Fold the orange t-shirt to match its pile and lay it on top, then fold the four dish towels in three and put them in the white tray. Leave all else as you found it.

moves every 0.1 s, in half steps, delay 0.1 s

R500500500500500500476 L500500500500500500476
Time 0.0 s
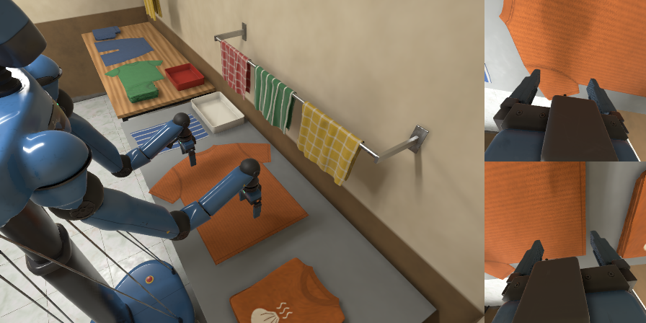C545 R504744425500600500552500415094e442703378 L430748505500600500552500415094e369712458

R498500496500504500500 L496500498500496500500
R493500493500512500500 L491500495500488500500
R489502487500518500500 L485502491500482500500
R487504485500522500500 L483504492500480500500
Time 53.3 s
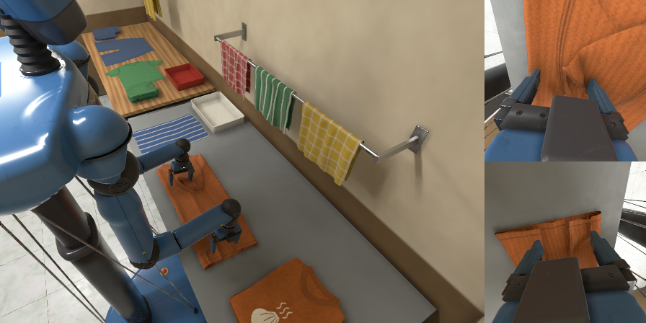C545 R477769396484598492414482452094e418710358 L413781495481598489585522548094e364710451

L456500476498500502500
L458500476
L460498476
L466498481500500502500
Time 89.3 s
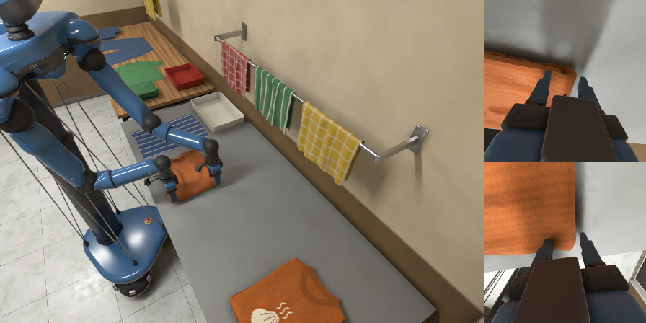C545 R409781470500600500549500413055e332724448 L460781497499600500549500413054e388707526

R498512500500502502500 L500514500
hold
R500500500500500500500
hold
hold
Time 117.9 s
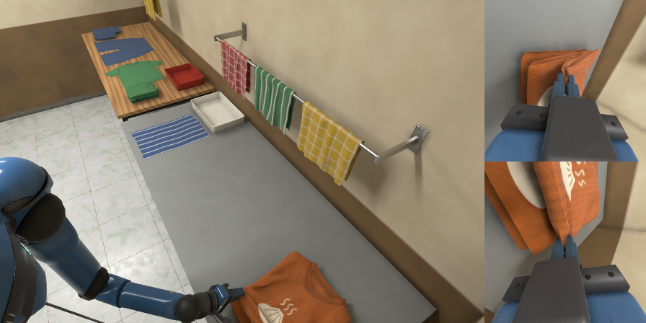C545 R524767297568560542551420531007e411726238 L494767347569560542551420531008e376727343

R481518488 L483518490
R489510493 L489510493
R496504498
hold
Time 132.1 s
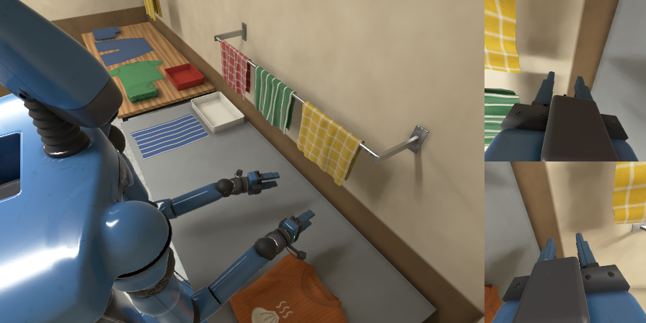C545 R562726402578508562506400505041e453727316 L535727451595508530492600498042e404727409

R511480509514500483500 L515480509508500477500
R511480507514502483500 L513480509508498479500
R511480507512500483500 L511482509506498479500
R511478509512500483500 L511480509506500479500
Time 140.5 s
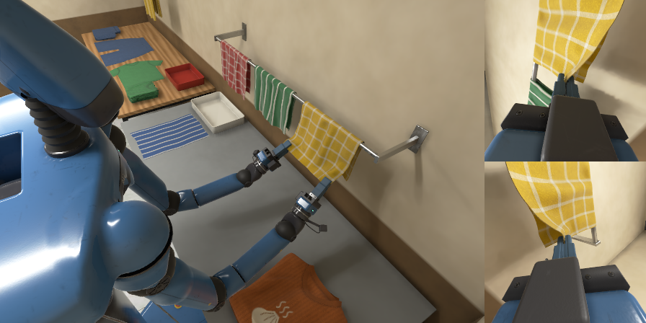C545 R571683410566447553458415467002e469724329 L544683459580447528550585518006e422723416

R472468485484500520500 L470468485492500525500
R472466485482500522500 L470466485490500527500
R472466485482498524500 L472464483490502527500
R472466485480498524500 L472464483490502527500
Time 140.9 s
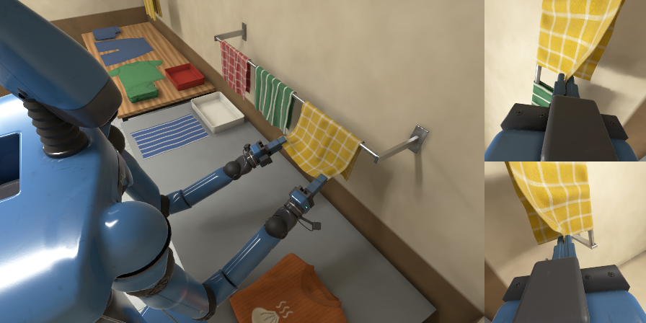C545 R564676406573465559473406478002e464725325 L538676455589466530532594511006e415725413

R473466486480500524500 L472466483491502529500
R475466486482500522500 L472468485490500527500
R477468486482498520500 L474468484490500525500
R479474488484498518500 L479472488492500523500
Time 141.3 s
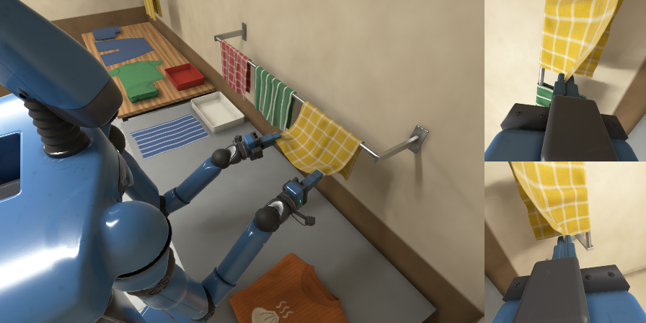C545 R558668403576487563489401492002e465725326 L531668452594486532513599504006e416725413

R483478490488500517500 L483478490494500521500
R489488495493500511500 L489488495
L496498498498500504500
L500500500
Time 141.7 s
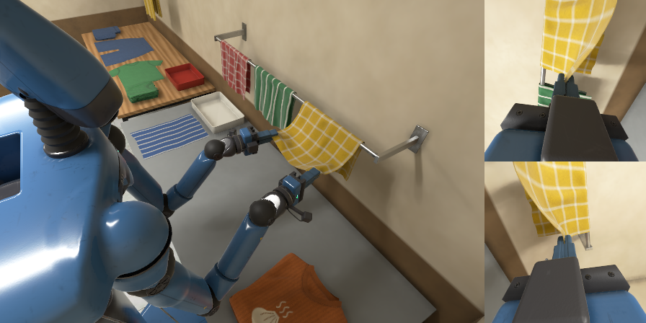C545 R556665402577496564497400498002e467724328 L529665450595496532503600501006e419724414

hold
hold
hold
B495501500
B484501500
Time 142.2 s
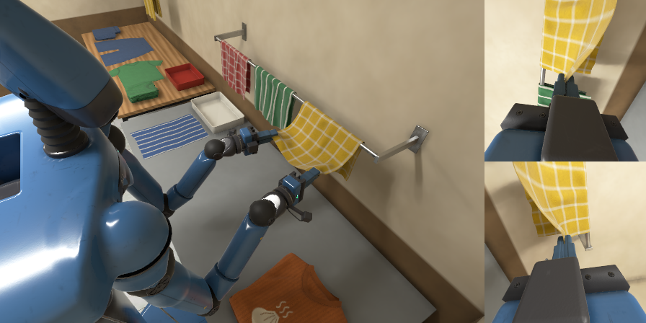C545 R556665402577496564497400498002e467724328 L529666450595497532503600501006e419724414

B470500500
B458500500
B448500500
B442500500
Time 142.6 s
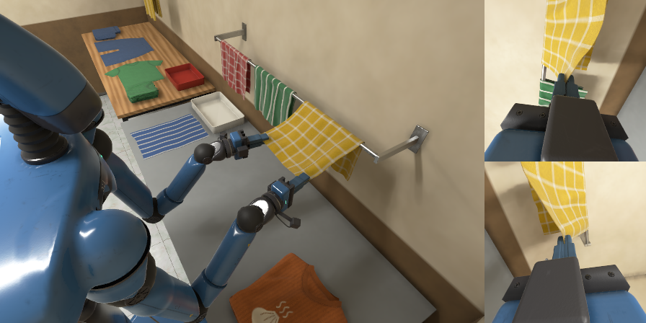C545 R541666394577496564497400498002e452724320 L514666442595497532503600501006e404724406

B439500500
B439500500
B442500500
B447500500
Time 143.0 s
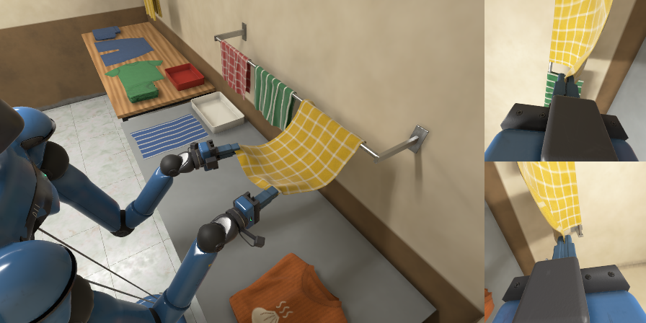C545 R516665380577496564497400498002e428724306 L489665428595496532503600501006e380724393

B454500500
B463500500
B474500500
B486500500
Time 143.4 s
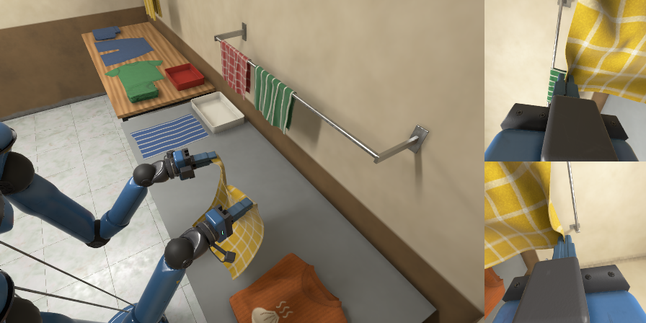C545 R500664371577496564497400498002e412724298 L473665419595496532504600502006e365724384

hold
hold
hold
hold
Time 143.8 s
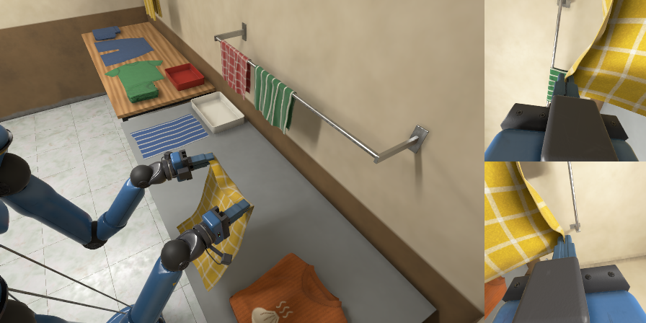C545 R501666372577497564497400498002e412724298 L474666420595497532503600501006e364724384

hold
hold
hold
hold
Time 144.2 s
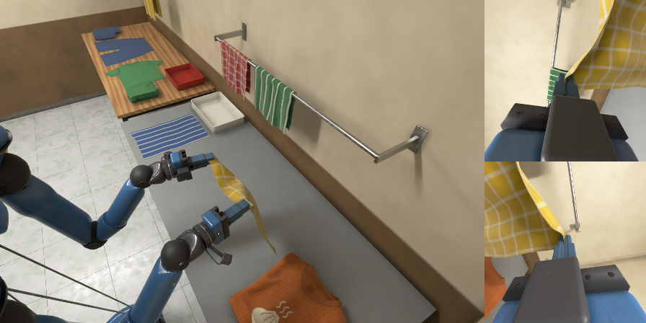C545 R500665371577496564497400498002e412724298 L473665419595496532503600501006e364724384

hold
hold
hold
hold
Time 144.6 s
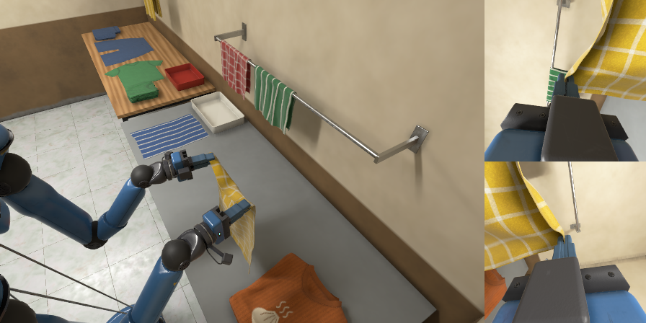C545 R500665371577496564497400498002e412724298 L474665420595497532503600501006e364724384

hold
hold
hold
hold
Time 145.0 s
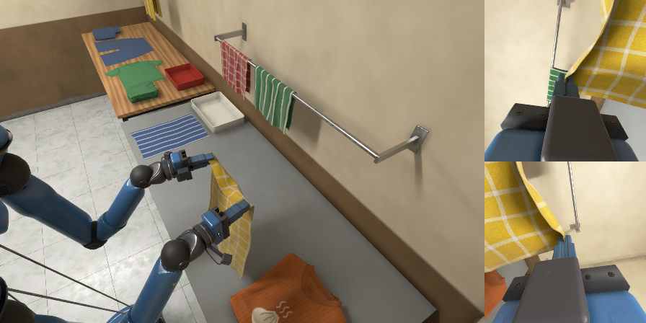C545 R500665371577496564497400498002e412724298 L473665420595497532503600501006e364724384

hold
hold
hold
hold
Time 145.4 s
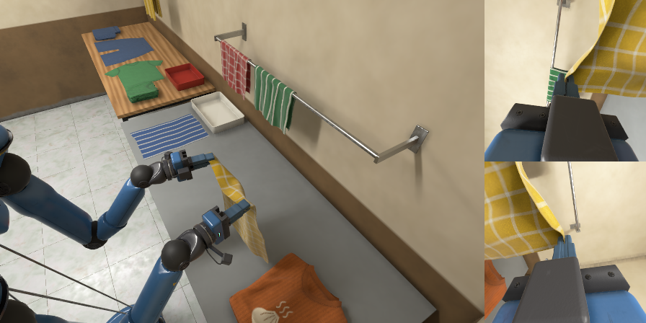C545 R500665371577496564497400498002e412724298 L473665420595497532503600501006e364724384

hold
hold
hold
hold
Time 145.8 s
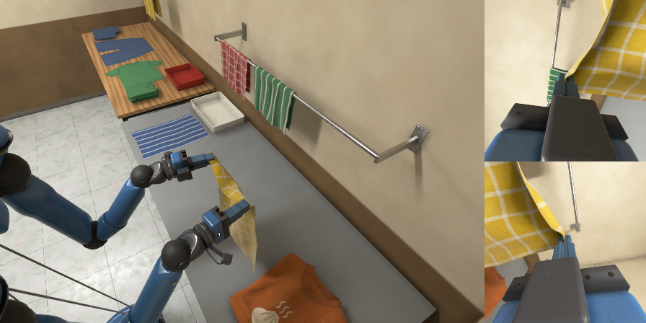C545 R500665371577496564497400498002e412724298 L473665420595497532503600501006e364724384

hold
hold
hold
hold
